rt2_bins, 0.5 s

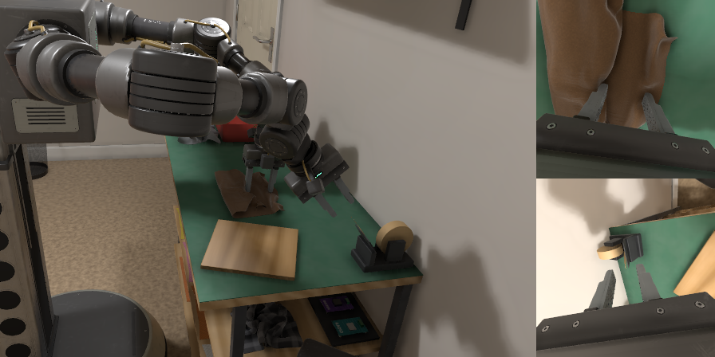R 602 -413 170, 65 3 -76, -76 -2 -65, 34. L 545 -38 15, -7 0 -100, 100 -3 -7, 55. Base. Camera 212 -1134 608, 28 85 -44, 96 -27 8

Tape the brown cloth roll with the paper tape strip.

0 145 135 111 128 128 122 187 128 128 128 128 128 128 127 128 128 128
